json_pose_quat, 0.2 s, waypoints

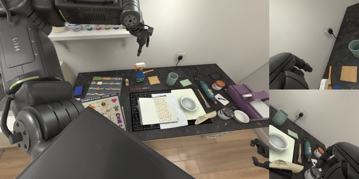R 378 -378 234, 28 9 -96, 91 28 30, 22, tips 14 15 90, 14 63 92, 6 37 62, -8 34 55, -18 33 50. L 517 232 433, 0 0 -100, -100 0 0, 59, tips 12 9 104, 13 -88 104, 5 -37 63, -9 -34 56, -18 -33 51. Base. Head 31 54. Camera 114 37 695, 50 30 -81, 52 -85 0
{"right": {"position": [0.378, -0.378, 0.234], "rotation": [0.088, 0.588, 0.795, 0.121], "gripper": 0.022, "thumb": [0.014, 0.015, 0.090], "index": [0.014, 0.063, 0.092], "middle": [0.006, 0.037, 0.062], "ring": [-0.008, 0.034, 0.055], "little": [-0.018, 0.033, 0.050]}, "left": {"position": [0.517, 0.232, 0.433], "rotation": [0.000, 0.707, -0.707, -0.001], "gripper": 0.059, "thumb": [0.012, 0.009, 0.104], "index": [0.013, -0.088, 0.104], "middle": [0.005, -0.037, 0.063], "ring": [-0.009, -0.034, 0.056], "little": [-0.018, -0.033, 0.051]}, "base": [0.000, 0.000, 0.000], "head": [0.549, 0.950]}

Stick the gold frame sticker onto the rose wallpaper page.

{"right": {"gripper": 0.023}, "left": {"position": [0.517, 0.236, 0.417], "rotation": [0.001, 0.711, -0.704, -0.002], "gripper": 0.034, "thumb": [0.012, -0.002, 0.098], "index": [0.013, -0.074, 0.097], "middle": [0.006, -0.037, 0.062]}, "head": [0.548, 0.949]}
